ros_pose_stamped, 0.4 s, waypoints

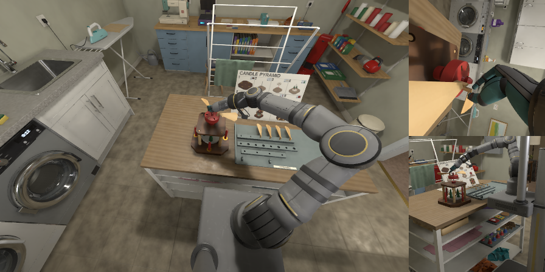R 518 186 239, 62 41 -67, -48 87 8, 4, tips 12 28 104, 13 52 105, 6 37 60. Base. Camera 12 167 709, 58 6 -81, 11 -99 0
pose: {position: {x: 0.5180, y: 0.1863, z: 0.2390}, orientation: {x: -0.212, y: 0.887, z: 0.138, w: 0.385}}
gripper: {position: 0.0043}
thumb: {thumb_x: 0.0122, thumb_y: 0.0276, thumb_z: 0.1039}
index: {index_x: 0.0131, index_y: 0.0518, index_z: 0.1055}
middle: {middle_x: 0.0055, middle_y: 0.0371, middle_z: 0.0598}
base: {forward: 0.0000, left: 0.0000, turn_left: 0.000}

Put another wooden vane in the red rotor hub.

pose: {position: {x: 0.5560, y: 0.1023, z: 0.2311}, orientation: {x: -0.153, y: 0.939, z: 0.088, w: 0.294}}
gripper: {position: 0.0042}
thumb: {thumb_x: 0.0117, thumb_y: 0.0271, thumb_z: 0.1040}
index: {index_x: 0.0126, index_y: 0.0509, index_z: 0.1055}
middle: {middle_x: 0.0055, middle_y: 0.0364, middle_z: 0.0609}
base: {forward: 0.0000, left: -0.0009, turn_left: 0.000}
